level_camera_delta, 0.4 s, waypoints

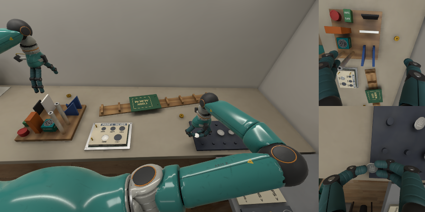R 228 606 435, 2 100 0, 98 -2 19, 16, tips 0 -18 130, 12 13 130, -12 16 131. L -529 433 609, 0 100 0, -6 0 100, 126, tips 0 83 140, 12 -82 142, -12 -82 142. Base. Camera 651, 4 68 73, 100 -6 0

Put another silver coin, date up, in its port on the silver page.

R354499514500500501485t500505497i500497499m500495498 L500500500500500500499t500500500i500500500m500500500 B500500500
